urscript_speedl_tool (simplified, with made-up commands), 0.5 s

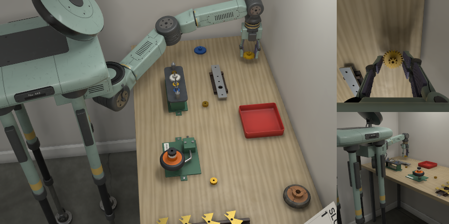R 304 1283 1572, 0 100 1, 100 0 -3, 50. Base. Camera 1337, -3 72 69, 100 4 0

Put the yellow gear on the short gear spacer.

speedl(in_tool([-0.118, -0.174, -0.069, 0.00, -0.01, -0.09]), a=5)
rq_move(171)
set_base([0.000, 0.000, 0.000])
